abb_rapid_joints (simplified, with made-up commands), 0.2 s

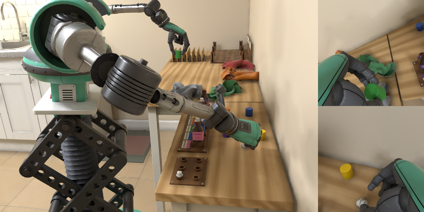R joints 72 61 -101 102 16 -20 121, 538 -166 46, 15 63 -76, 97 -25 -2, 15, tips 15 27 124, 15 69 126, 6 44 74, -10 40 66, -21 39 60. L joints 76 101 -67 135 72 -61 42, 406 330 249, -1 -1 -100, -100 0 1, 22, tips 15 -26 125, 24 -63 126, 7 -64 125, -10 -42 58, -22 -41 52. Torso joints 264. Camera 199 -1050 524, 7 93 -35, 99 -10 -7
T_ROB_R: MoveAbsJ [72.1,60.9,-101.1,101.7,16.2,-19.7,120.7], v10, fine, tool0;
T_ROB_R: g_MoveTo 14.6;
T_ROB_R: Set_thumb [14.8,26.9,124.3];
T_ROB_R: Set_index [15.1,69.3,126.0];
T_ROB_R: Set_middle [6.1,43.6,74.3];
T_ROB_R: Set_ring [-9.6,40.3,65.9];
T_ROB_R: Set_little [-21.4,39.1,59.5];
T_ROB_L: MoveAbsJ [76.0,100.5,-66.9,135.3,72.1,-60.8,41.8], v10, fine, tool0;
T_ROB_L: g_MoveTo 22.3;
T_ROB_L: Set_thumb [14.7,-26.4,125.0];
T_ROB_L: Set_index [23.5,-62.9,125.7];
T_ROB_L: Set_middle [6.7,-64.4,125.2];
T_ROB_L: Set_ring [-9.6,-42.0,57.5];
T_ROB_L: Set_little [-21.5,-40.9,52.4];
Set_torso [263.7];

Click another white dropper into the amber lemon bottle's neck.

T_ROB_R: MoveAbsJ [67.3,58.4,-98.0,98.6,11.5,-18.9,122.7], v150, fine, tool0;
T_ROB_R: g_MoveTo 14.7;
T_ROB_R: Set_thumb [15.1,26.5,124.3];
T_ROB_R: Set_index [15.6,69.0,125.9];
T_ROB_R: Set_middle [6.0,43.7,73.7];
T_ROB_R: Set_ring [-9.6,39.6,65.4];
T_ROB_R: Set_little [-21.1,39.5,58.8];
T_ROB_L: g_MoveTo 7.2;
T_ROB_L: Set_thumb [15.6,-35.4,123.3];
T_ROB_L: Set_index [22.5,-57.2,124.0];
T_ROB_L: Set_middle [6.6,-62.5,124.8];
T_ROB_L: Set_ring [-9.7,-42.1,57.3];
T_ROB_L: Set_little [-20.9,-41.0,53.0];
